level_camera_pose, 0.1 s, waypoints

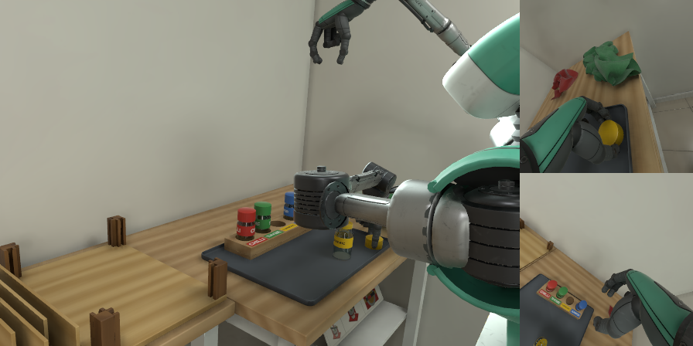R 164 -40 1032, 1 100 0, -79 0 61, 45, tips 16 17 124, 24 77 125, 7 77 125, -10 40 66, -21 39 60. L 334 423 1049, 1 100 0, -23 0 -97, 40, tips 15 -16 125, 24 -71 126, 6 -71 126, -10 -41 66, -21 -39 59. Base. Camera 449, 1 24 97, 100 -5 0
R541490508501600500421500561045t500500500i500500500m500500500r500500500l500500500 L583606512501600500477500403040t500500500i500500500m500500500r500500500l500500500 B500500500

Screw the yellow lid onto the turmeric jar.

R541490508501600501421500561046t501499501i500498500l499500499 L583604512501600499481500402025t502479495i498507497m500505497r500500498l501500498
